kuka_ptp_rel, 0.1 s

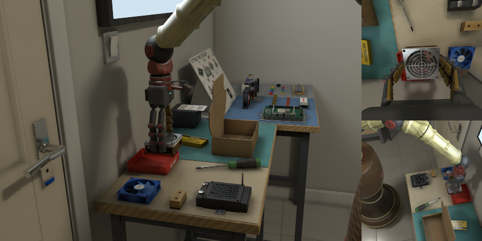R joints 7 46 16 67 0 52 -25, 756 -94 102, -1 0 -100, -30 95 0, 91. Torso joints 253. Camera 104 754 506, 54 -78 -30, -83 -56 -3

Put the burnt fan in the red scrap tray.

PTP_REL {A1 0.11, A2 2.65, A3 -0.99, A4 -2.90, A5 0.01, A6 1.23, A7 -0.12}
GRIP(83.6)
